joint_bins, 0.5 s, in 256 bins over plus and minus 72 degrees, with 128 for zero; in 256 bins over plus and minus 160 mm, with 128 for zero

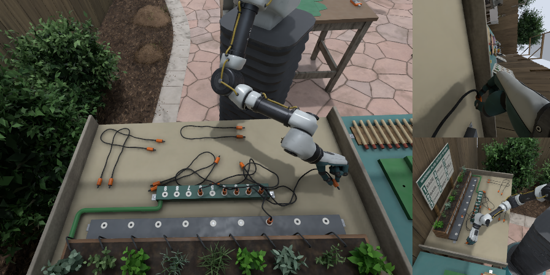R joints 1 38 93 66 -41 -86, 512 -401 54, 62 -24 -75, 46 88 10, 3, tips 15 34 124, 16 60 126, 6 44 64, -10 43 57, -22 42 52. Torso joints 455. Base. Camera 383 -882 758, -39 41 -83, 77 64 -4

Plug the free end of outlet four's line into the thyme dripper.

128 126 131 89 134 202 0 128 129 128 128 128 128 128 129 127 128 128 128 128 128 128 128 128 128 128
